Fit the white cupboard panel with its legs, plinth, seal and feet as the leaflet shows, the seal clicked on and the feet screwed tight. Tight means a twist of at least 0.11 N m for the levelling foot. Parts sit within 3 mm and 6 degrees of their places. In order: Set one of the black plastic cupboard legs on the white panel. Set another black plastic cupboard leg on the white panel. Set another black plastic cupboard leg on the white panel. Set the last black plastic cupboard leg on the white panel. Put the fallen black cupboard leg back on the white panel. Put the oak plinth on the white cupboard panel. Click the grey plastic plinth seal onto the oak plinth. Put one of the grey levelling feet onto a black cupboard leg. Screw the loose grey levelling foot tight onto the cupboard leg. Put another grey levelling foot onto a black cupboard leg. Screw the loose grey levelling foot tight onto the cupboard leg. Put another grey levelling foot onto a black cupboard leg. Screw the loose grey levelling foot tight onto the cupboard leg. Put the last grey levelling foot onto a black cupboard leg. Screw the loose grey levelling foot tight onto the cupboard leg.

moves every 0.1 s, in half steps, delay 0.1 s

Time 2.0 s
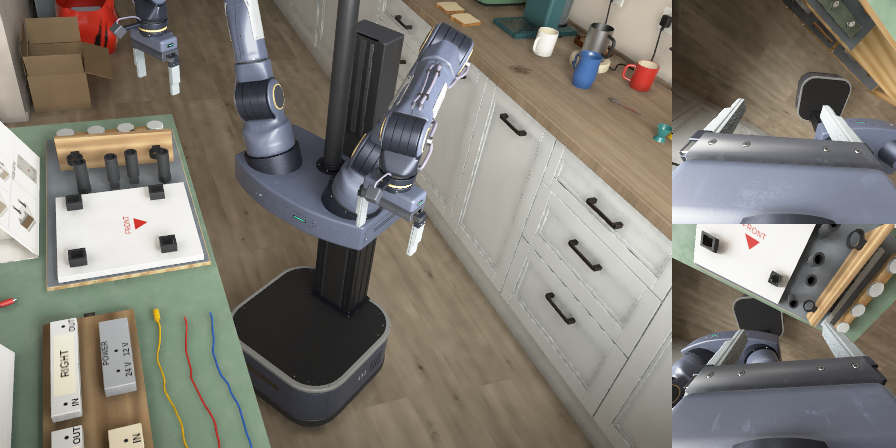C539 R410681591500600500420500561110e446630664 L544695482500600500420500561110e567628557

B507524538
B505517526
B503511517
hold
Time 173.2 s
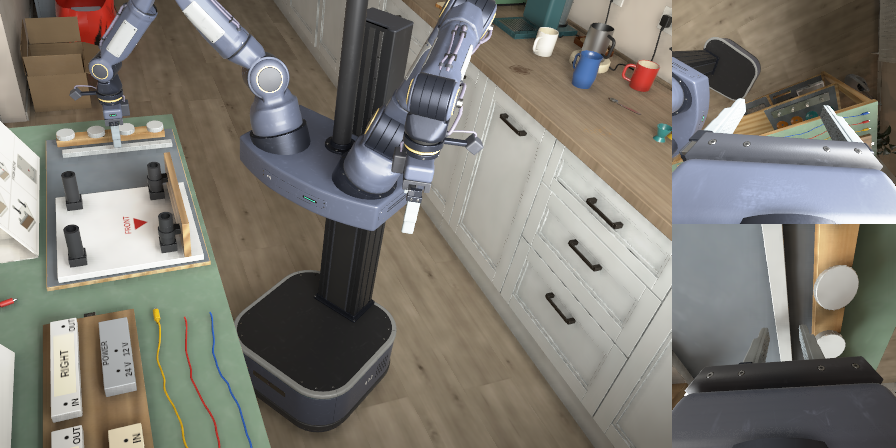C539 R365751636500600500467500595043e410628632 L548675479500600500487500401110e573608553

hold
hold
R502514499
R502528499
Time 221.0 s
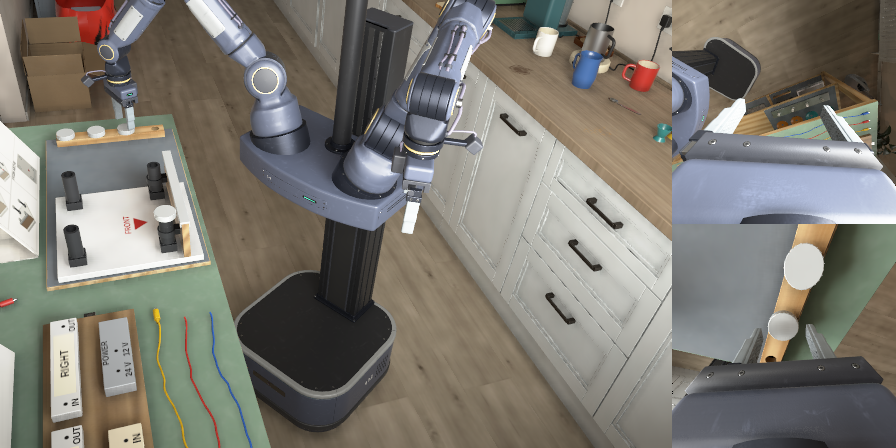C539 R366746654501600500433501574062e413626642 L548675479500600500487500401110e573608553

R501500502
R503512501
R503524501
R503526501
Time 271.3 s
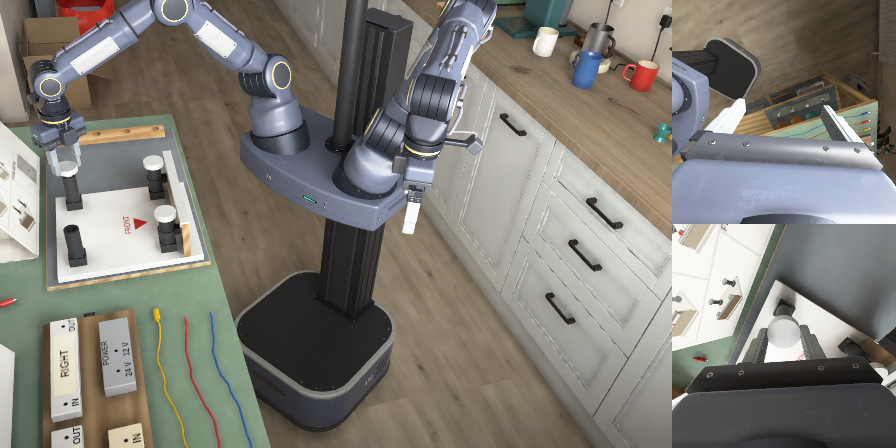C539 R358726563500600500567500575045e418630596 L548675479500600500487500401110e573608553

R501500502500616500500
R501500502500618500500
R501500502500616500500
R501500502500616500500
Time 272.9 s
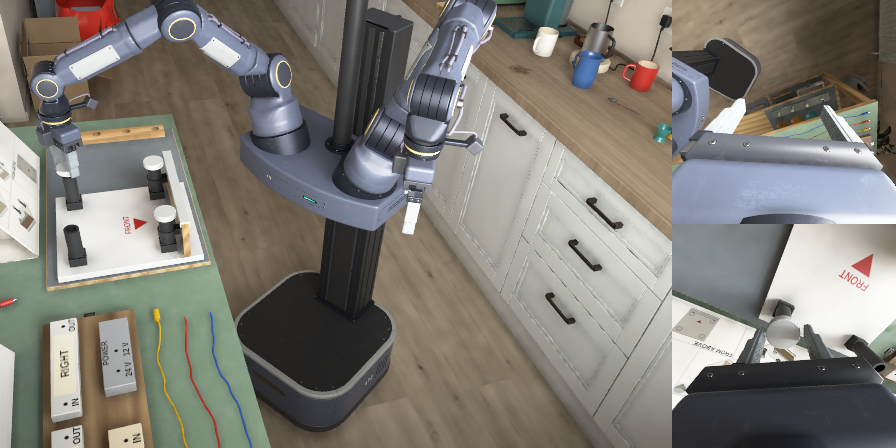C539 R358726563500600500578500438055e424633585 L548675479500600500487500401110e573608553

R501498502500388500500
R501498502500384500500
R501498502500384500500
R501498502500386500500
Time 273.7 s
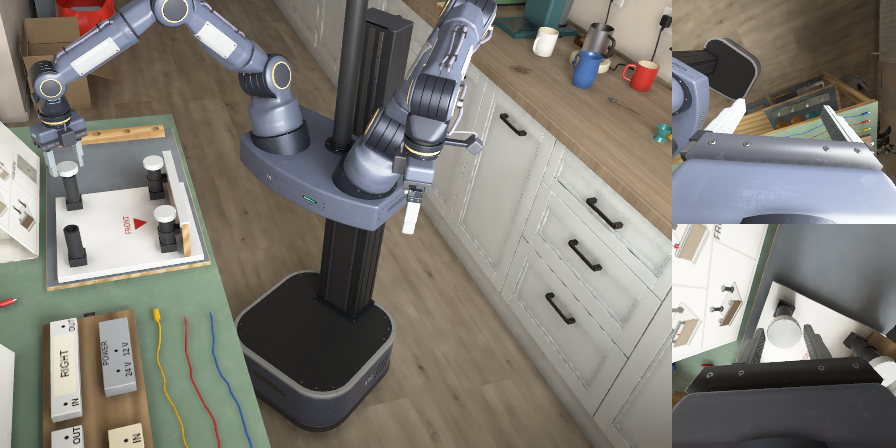C539 R358726564500600500558500582055e418630597 L548675479500600500487500401110e573608553

R503500501500384500500
R503498501500382500500
R501498502500384500500
R501498502500384500500
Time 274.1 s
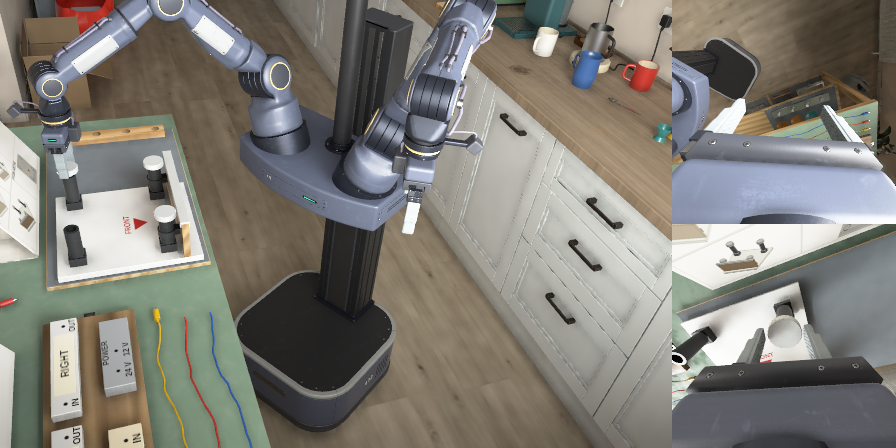C539 R358726563500600500489500599055e415630602 L548675479500600500487500401110e573608553

R501498504500382500500
R501498502500386500500
R501498502500384500500
R503498501500386500500
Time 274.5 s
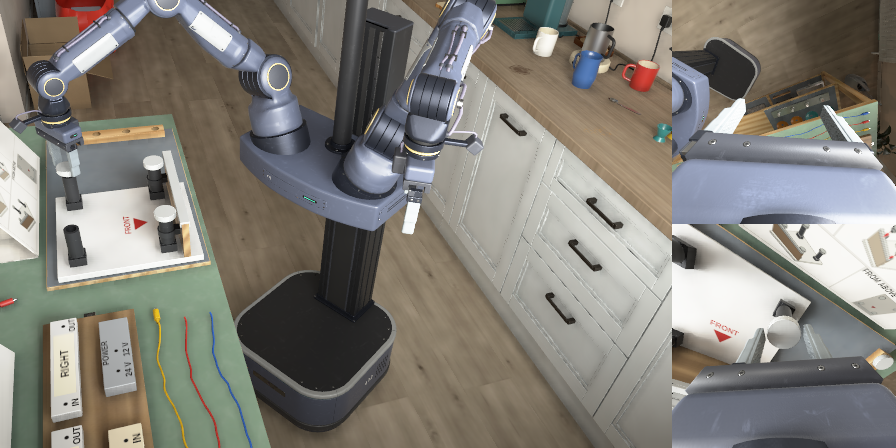C539 R357726564500600501413500549055e412631607 L548675479500600500487500401110e573608553

R503498501500384500500
R503498501500382500500
R501498502500384500500
R501500502500386500500
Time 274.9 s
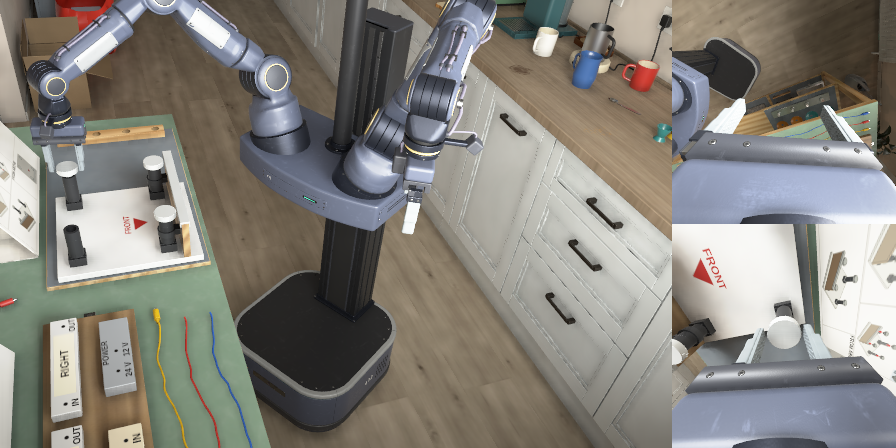C539 R358726564500600500405500469055e409632612 L548675479500600500487500401110e573608553

R501500502500382500500
R501498502500384500500
R503498501500384500500
R503498501500392500500
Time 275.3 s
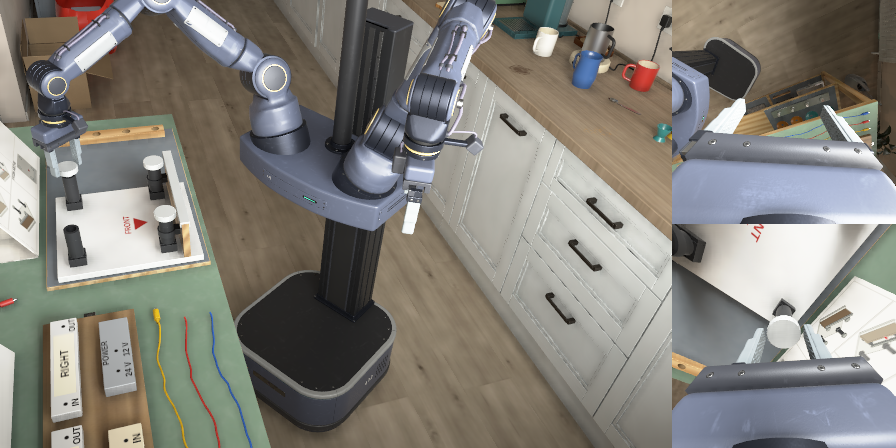C539 R357726564500600500450500413055e406634616 L548675479500600500487500401110e573608553

R503500501500430500500
R501498502
hold
R501498502500500500487
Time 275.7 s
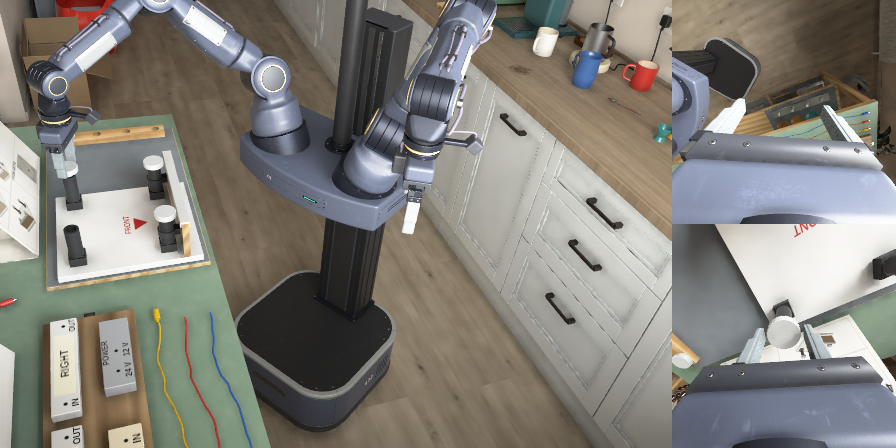C539 R358726564500600500500500400055e404635618 L548675479500600500487500401110e573608553

hold
hold
hold
hold
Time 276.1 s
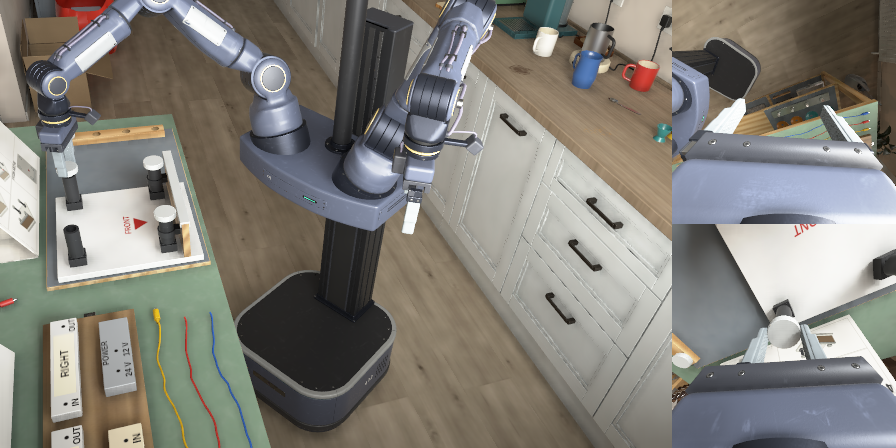C539 R358726564500600500500500400046e404636618 L548675479500600500487500401110e573608553

hold
R501498502500508500496
R501498502500546500500
R503498501500588500500
R503498501500612500500
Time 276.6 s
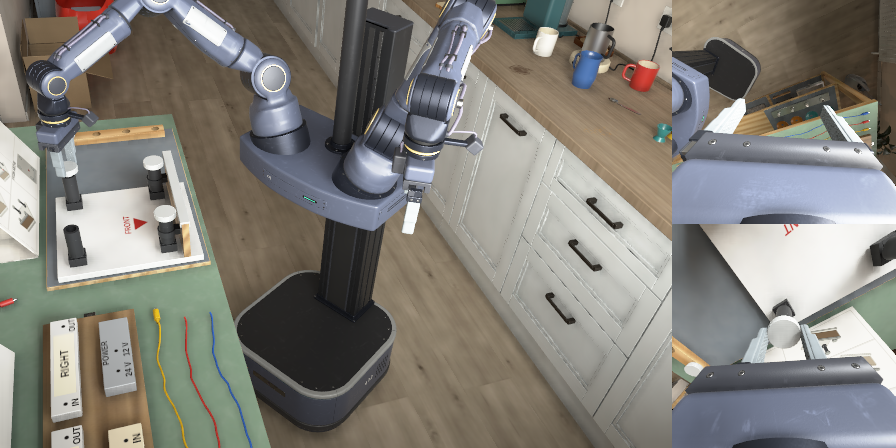C539 R358726564500600500479500402046e405635618 L548675479500600500487500401110e573608553

R503498501500616500500
R501500502500616500500
R501500502500618500500
R503498501500618500500
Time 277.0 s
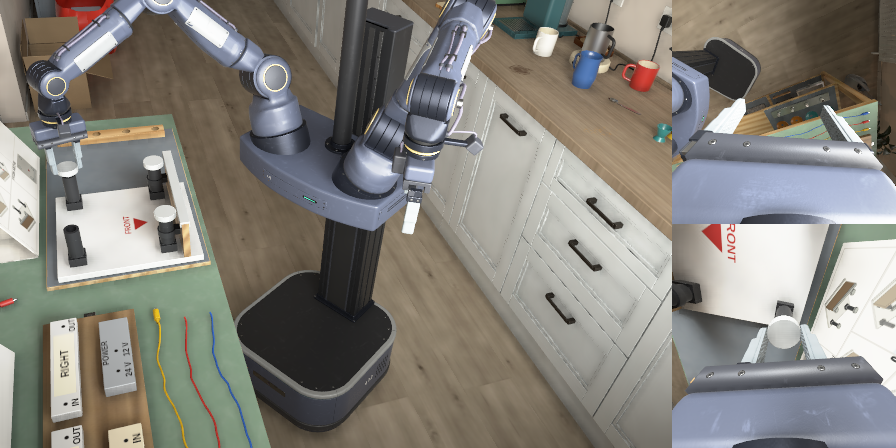C539 R358726564500600500419500441046e407633614 L548675479500600500487500401110e573608553

R503498501500618500500
R503498501500616500500
R501500502500614500500
R503500501500616500500
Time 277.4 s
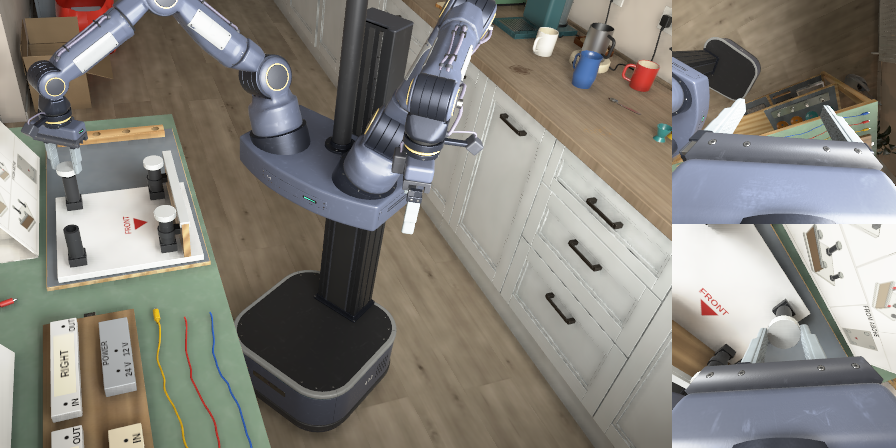C539 R358726564500600500405500531046e410631610 L548675479500600500487500401110e573608553

R503498501500616500500
R503498501500616500500
R501500502500618500500
R501500502500614500500
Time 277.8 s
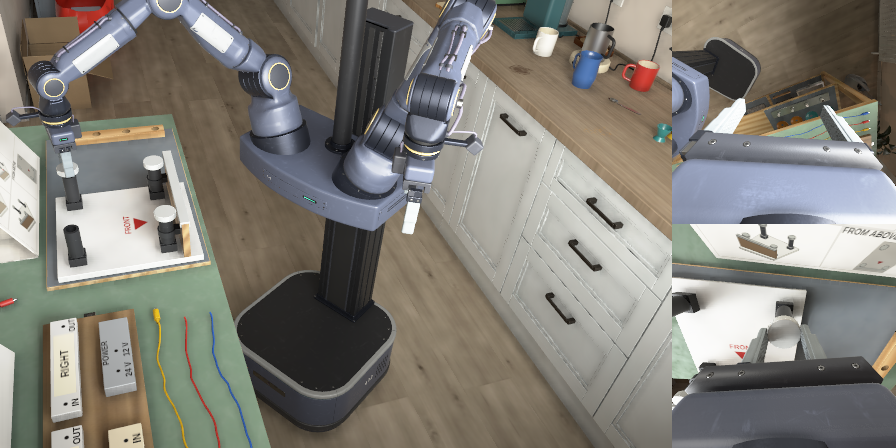C539 R358726564500600500460500592046e413630605 L548675479500600500487500401110e573608553

R501500502500614500500
R503500501500614500500
R503500501500618500500
R503500501500618500500
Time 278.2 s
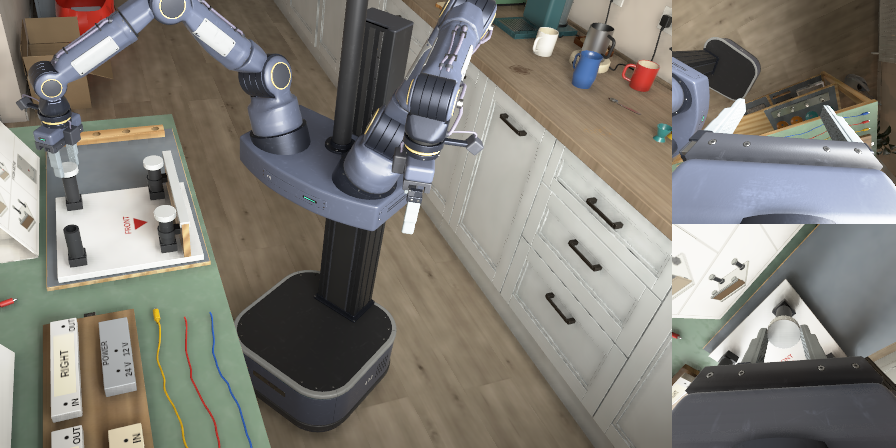C539 R358727564500600500540500592046e416630599 L548675479500600500487500401110e573608553

R501500502500618500500
R501500502500614500500
R501500502500616500500
R503500501500616500500
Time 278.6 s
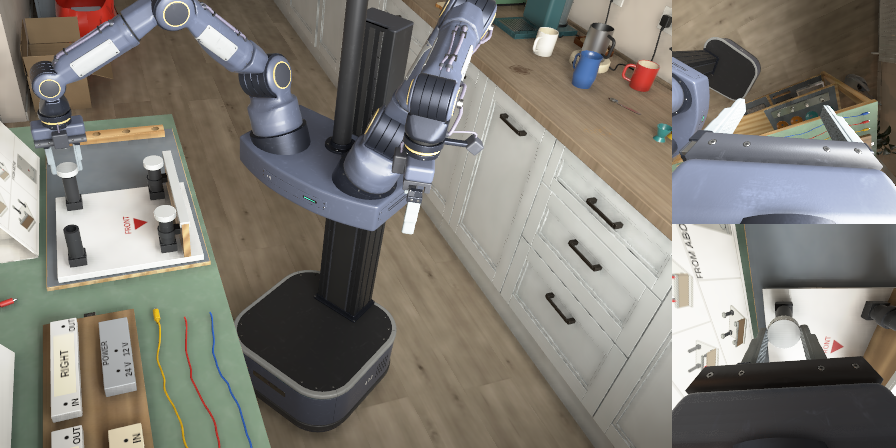C539 R358727564500600500595500531046e420631594 L548675479500600500487500401110e573608553

R503500501500616500500
R503500501500618500500
R503500501500608500510
R503498501500570500509
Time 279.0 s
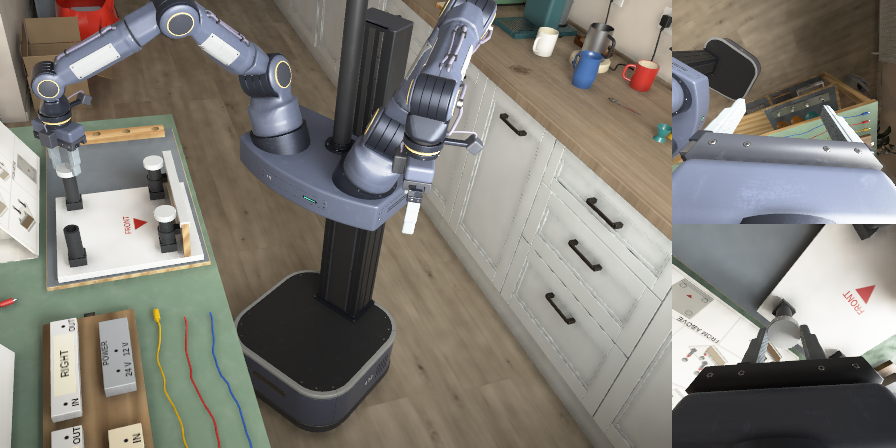C539 R358727564500600500592500460046e423632588 L548675479500600500487500401110e573608553

R503498501500528500500
hold
hold
hold
hold
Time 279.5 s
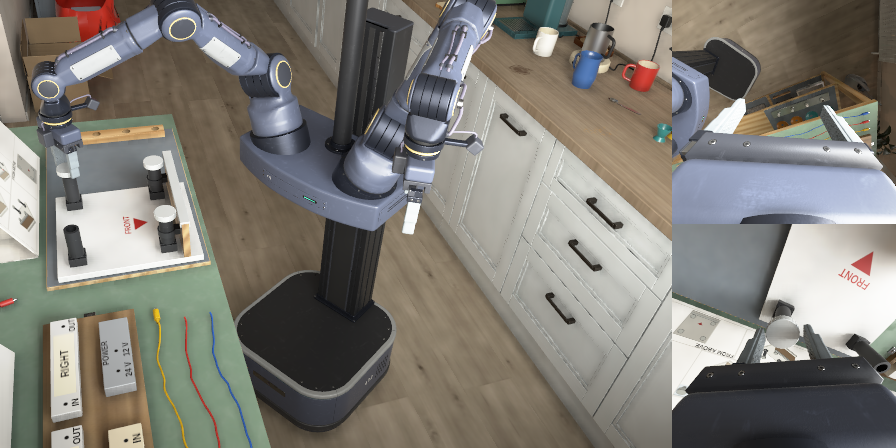C539 R358727563500600500575500434055e425633585 L548675479500600500487500401110e573608553

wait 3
R499500503
hold
R499500504
hold
R501498502
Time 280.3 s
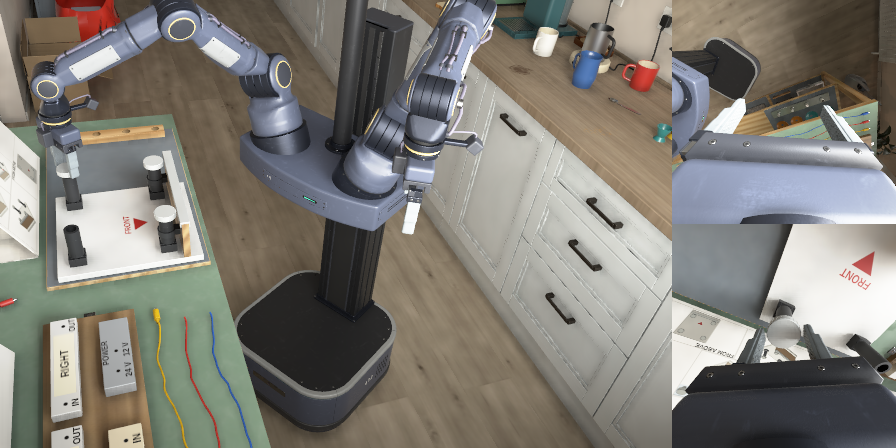C539 R357727564500600500575500434055e424633585 L548675479500600500487500401110e573608553

R501498502500492500500
R501498502500454500500
R501498502500412500500
R503498501500390500500
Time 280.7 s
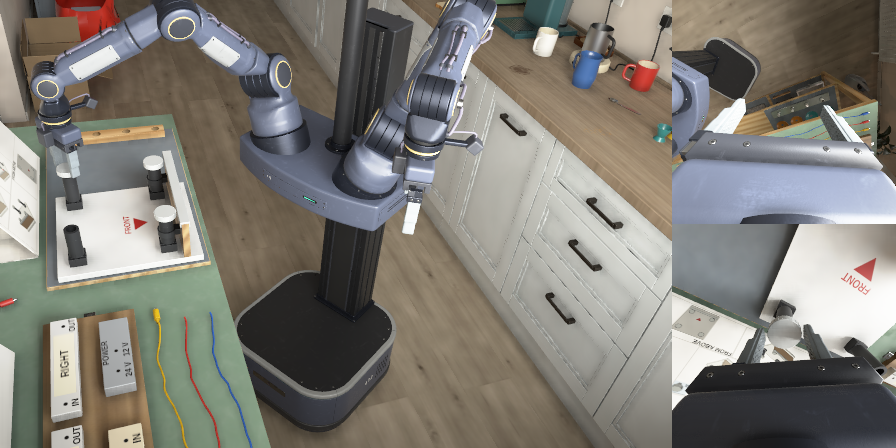C539 R357727564500600500583500444055e424633586 L548675479500600500487500401110e573608553

R503500501500382500500
R501498502499382498500
R501498502499384498500
R501498502500384500500
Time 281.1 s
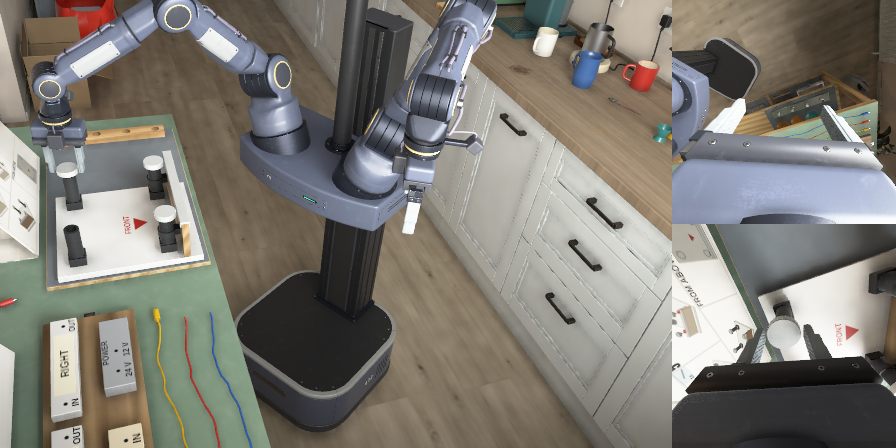C539 R358727564500600500598500522055e420631592 L548675479500600500487500401110e573608553

R503500501500384500500
R501498502500384500500
R501498502500382500500
R501500502500386500500
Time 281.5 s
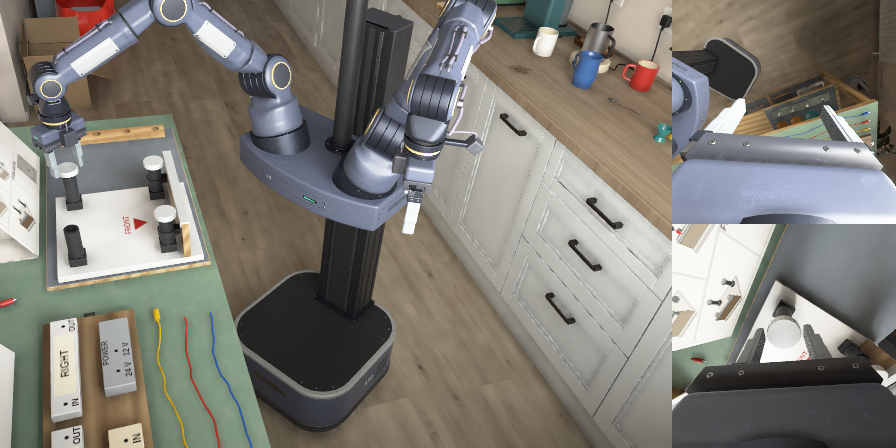C539 R357727564500600501549499587055e417630598 L548675479500600500487500401110e573608553

R501500502500384500500
R501498502500384500500
R501498502500382500500
R503498501500386500500
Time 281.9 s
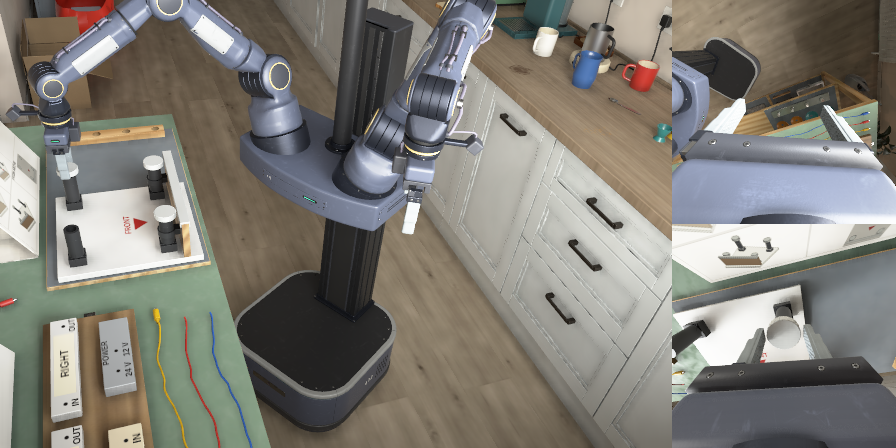C539 R357727564500600500468499595055e414630604 L548675479500600500487500401110e573608553

R503498501500384500500
R501498502500384500500
R501500502500384500500
R501500502500384500500
